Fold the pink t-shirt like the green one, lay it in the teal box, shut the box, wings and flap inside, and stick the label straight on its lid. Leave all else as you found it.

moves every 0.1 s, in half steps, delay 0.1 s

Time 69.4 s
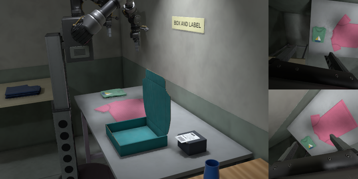C517 R503587771508597522487523403110e491489700 L442570855501600500522500402110e382478856

R485580566537550503500e555616516
R480572562537552506500e549624514
R480564557540556509500e541632514
R479556551542558510500e532630509
R479550545543560511500e522636508
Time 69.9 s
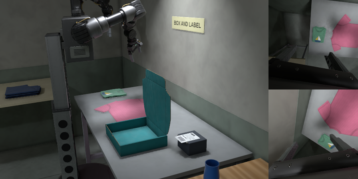C517 R500606787519588544448547429110e504518704 L442570856501600500522500402110e382478856

R480540538542558513500e512636508
R482534530541558514500e505640504
R486526519541558514500e493636502
R489522509541556514500e482626500
R492518503539554513500e477618499
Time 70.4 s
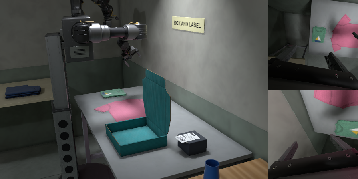C517 R495616796536573558418555483110e506551705 L442570856501600500522500402110e383478856

R495514496536552513500e473610498
R497510492535548512500e469600496
R498508487532542509500e466590494
R499508483527538508500e466578494
R500506482523534507500
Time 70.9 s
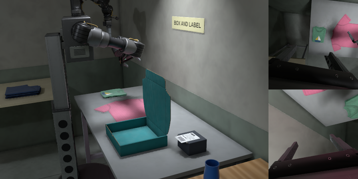C517 R494619795555559559416542535110e499578704 L442570856501600500522500402110e383478856

R502506483519528506500
R500504484516522503500
R501502487511516502500
R501502493509512502500
R501502496
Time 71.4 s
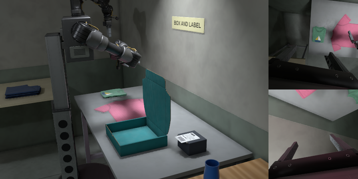C517 R494621791564553555425531558110e492591703 L442570855501600500522500402110e383478856

hold
hold
hold
hold
R497500500506504505500
R494502500514512515500
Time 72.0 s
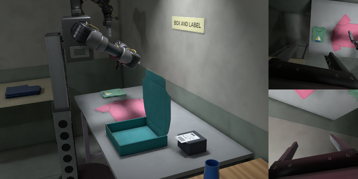C517 R494621791566552554427529562110e492592702 L442570855501600500522500402110e383478856

R490504499524520527500e483524495
R487506497534530537500e478536492
R487508494543540548500e473544485
R488512489551550558500e467552477
R490514484558560567500e461558471
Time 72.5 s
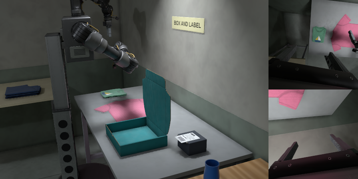C517 R492622790562557553442489581110e488599700 L442570856501600500522500402110e383478856

R496516478562572572500e455562466
R501522469566582579500e446566461
R506528457568592583500e438568459
R512538444568602586500e429568454
R515548431567614588500e421566447
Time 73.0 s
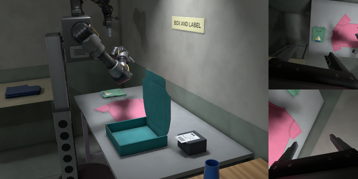C517 R492628783554569548529431567110e475615692 L442570856501600500522500402110e383478856

R516560415562622587500e416564445
R514572398558630585500e408560441
R511580384554636581500e402552438
R503588372548642579500e398544437
R492592363539640571500e398534437
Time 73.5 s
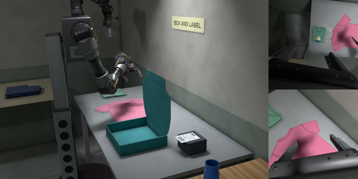C517 R495645759541585533587474458110e452631678 L442570855501600500522500402110e383478856

R480594352531640565500e397526436
R469590348524638558500e399518436
R459584347516634551500e402510438
R452576352509626545500
R447566358504618538500
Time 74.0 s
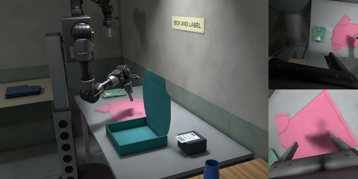C517 R488667722521596516491518402110e425637664 L442570855501600500522500402110e383478856

R443554368499608531500e424492450
R442544381496594526500e431490458
R448534396494580522500
R454526412494566516500
R463518433492552512500
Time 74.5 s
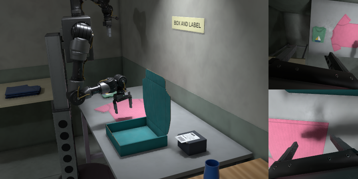C517 R474679691505600504417506444110e405635653 L442570855501600500522500402110e383478856

R473512452493536508500
R485506471496520505500
R495502488499508502500
hold
hold
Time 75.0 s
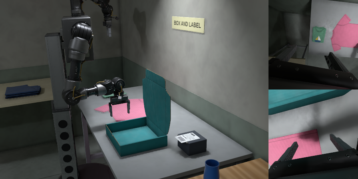C517 R469682682500600500407500464110e399633648 L442570855501600500522500402110e383478856

hold
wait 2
L502508501498502499500
L506520505498506496500
L512536508498510493500
L518552510497514492500e503550542
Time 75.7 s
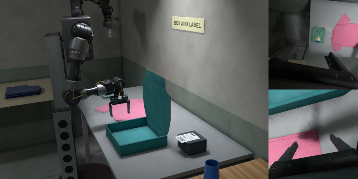C517 R469682682500600500407500464110e400633648 L443573856502600499519499402110e382480857

L521568510495516488500e501568551
L525582508495518485500e498582557
L524594505496522483500e500596558
L525604498497522482500e498610557
L525614490496522480500e496624553
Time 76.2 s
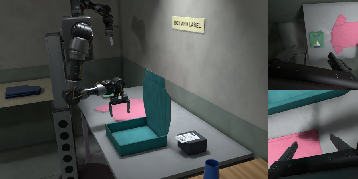C517 R469682683500600500407500464110e400633648 L449592858513599494503494400110e383497869

L524618481497522479500e495634546
R500500500 L521620473499520480500e494642537
L516624463500518482500e492648527
L513622455502516483500e488652516
L511614448503514481500e486646501
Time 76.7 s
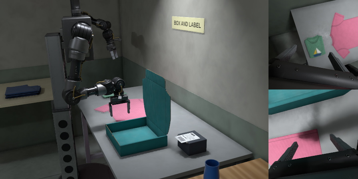C517 R469682683500600500407500464110e400633648 L454622852527596489484493402110e382530880

L506606441503514484500e487636491
L502594440505512488500e485626484
L500582439505510491500e489618477
L496570444504506493500e487600473
L495560448502506494500e488586471
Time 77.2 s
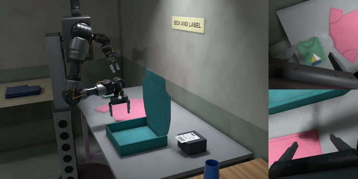C517 R469682683500600500407500464110e400633648 L455646837536592488473498404110e379564878

L494548455504504495500
L496534465
L497522476503502497500
L499510486501502498500
hold
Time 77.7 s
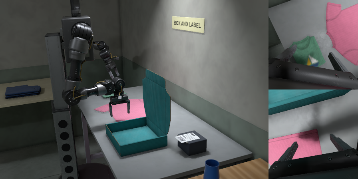C517 R469682683500600500407500464110e400634648 L454656828539591489471501404110e376580872

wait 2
L500500500
L500506497
L499514489
L496526478503500500500
L494536468506502500500e489556467
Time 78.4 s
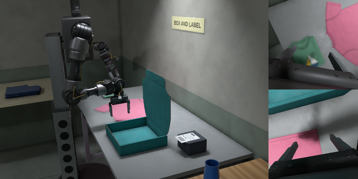C517 R469682683500600500407500464110e400634648 L454657828539592489471501404110e376583871

L490548457506502500500e484570454
L486556446506502502500e483580443
L479560433507504504500e484584433
L476562421509504505500e482590420
L471562408509506508500e481592406
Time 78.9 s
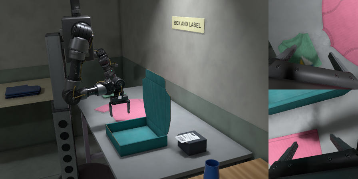C517 R469682683500600500407500464110e400633648 L451669816538592493468506405110e373600859

L468558397509506511500e480590392
L461552386509508514500e481586379
L458544381510510516500e482576372
L459532377508512518500e484566366
L459522374507514519500e485556362
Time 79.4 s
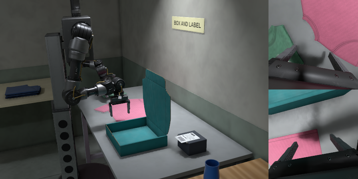C517 R469682683500600500407500464110e400633648 L443683790528596498462509408110e368621832

L459512377506514521500e487546363
L461500384504516520500
L466490390504516520500
L471484400503516518500
L476482415501514517500
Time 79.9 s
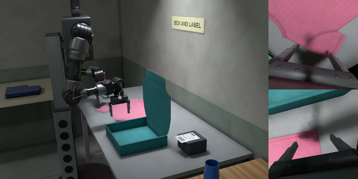C517 R469682682500600500407500464110e400633648 L434685763513599500450507414110e365632799

L481480430499512513500
L485482447499508510500
L490486462499506507500
L496492480499504504500
L498498493
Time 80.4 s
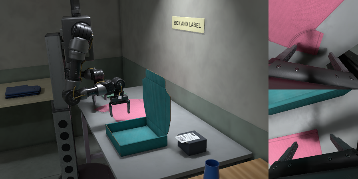C517 R469682682500600500407500464110e400633648 L429681745501600500441501419110e365632781

hold
hold
hold
R500512500500500500481 L499512502500500500481
R500524497500500500461 L496524502500500500461
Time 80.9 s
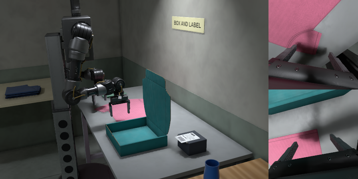C517 R469682683500600500407500464110e400633648 L428680743500600500440500420110e365632780

R500530497 L495532503
R501528498500500500460 L495534503500500500460
R501528498500500500464 L495534503500500500471
R500530497500500500460 L494532500500500500466
R501530496500500500474 L493532502
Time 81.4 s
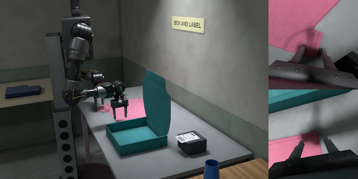C517 R469688682500600500407500464058e399633648 L427688744500600500440500420051e369634788

R500528497 L494532500
R501522498 L497524500
R502514501 L499516502
R500510500 L500510500
R500508500 L498510499
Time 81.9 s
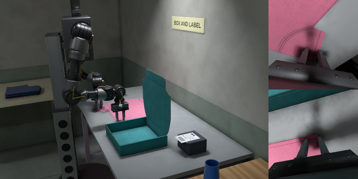C517 R469694682500600500407500464032e399633648 L426694744500600500440500420032e375635796

R498510499 L500510500
R500510500 L500508500
R500506500500500500497 L500508500
R500504500500500500490
R500504500500500500490
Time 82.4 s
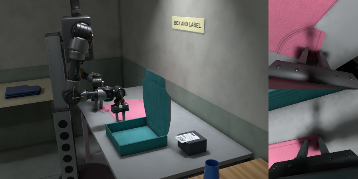C517 R469696682500600500407500464032e399633648 L426696744501600500440500420032e376635797

hold
R498504499499500502509
hold
hold
hold
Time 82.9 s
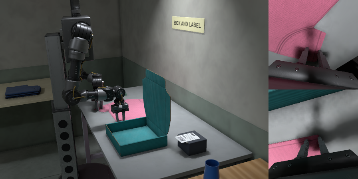C517 R469696682501600500407501464031e400633648 L426696744500600500440500420032e376635797

R503504500502500501497 L500506503500500500496
R504504501502500501492 L502504504500500500492
R504504501 L503504505
R504504501499500502492 L505504507502500501492
R504504501
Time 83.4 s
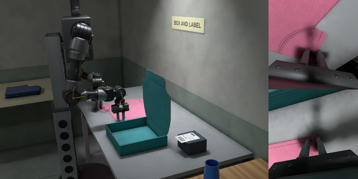C517 R470696682500600501407501464023e400634649 L426696744501600500440500420024e376635797

R504504501499500502496 L503504505500500500496
R506504502 L505504507
R506504502500500500496 L505504507500500500496
L505504507
R504504501500500500497 L503504505502500501497
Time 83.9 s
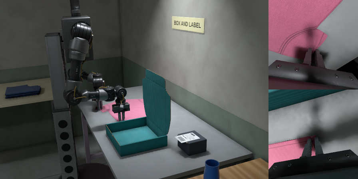C517 R471696682500600500407500464011e401634649 L427695745500600500440500420012e375635796

R504504501 L505504507
R506504502500500500497 L503504505500500500497
R506504502 L505504507
R506504502
L503504505
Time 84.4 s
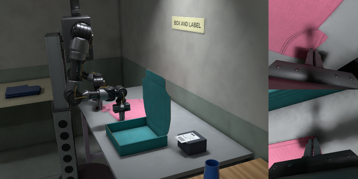C517 R472696683500600500407500464004e402634649 L428695746500600500440500420005e374635796

hold
R502504501500500500490
hold
hold
hold
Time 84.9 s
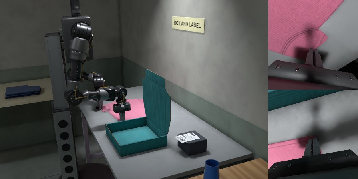C517 R473696683501600500407501464003e403634650 L428695746500600499440500420005e374635796

R500504500
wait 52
Le505500518
L503504503e505498531
Le507498535
Le509498532
hold
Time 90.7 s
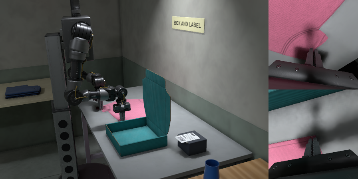C517 R473696683501600500407501464003e403634650 L428695746500600500440500420005e374634799

Le515498529
L503504503
L502504504501500498500e520500526
Le521500521
Le524500518
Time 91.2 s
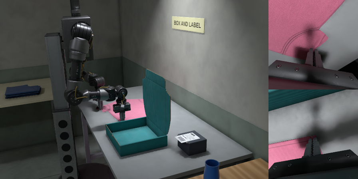C517 R473696683501600500407501464003e403634650 L428695747500600500440500420005e376634804

L502504501e522500511
Le525502508
L502504501e524502505
R500502500 L503498503500504497500e524500513
R500494500500500503500 L504484501497508492500
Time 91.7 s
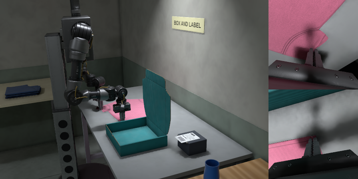C517 R473696683501600500407501464003e403634650 L428695747500600500440500420005e382634807

R502490501499500504500 L506472502493512486500
R503488503 L506466502492514485500
R503488503499500502500 L507466504492516485500
R503488500499500502500 L511466502493516486500
R504490501499500504500 L513468503492516488500
